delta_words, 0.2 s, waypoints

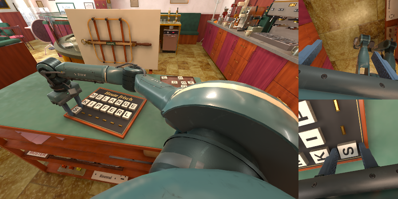R -353 382 383, 0 100 0, -36 0 -93, 47. L -430 221 -211, 0 100 0, 57 0 82, 110. Base. Head -55 40. Camera 411, 0 64 77, 100 0 0

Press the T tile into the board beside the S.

R up 2 tipaway 0 open 5 L right 0 B500500500
